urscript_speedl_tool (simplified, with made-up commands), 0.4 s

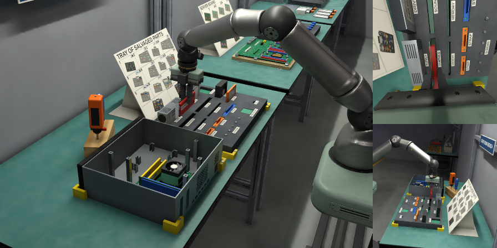R 20 662 1380, 0 100 0, 90 0 -44, 12. Base. Camera 800, 2 49 87, 100 -3 0

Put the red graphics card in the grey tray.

speedl(in_tool([0.012, -0.002, 0.070, -0.01, 0.00, 0.00]), a=5)
rq_move(255)
set_base([0.000, 0.000, 0.000])
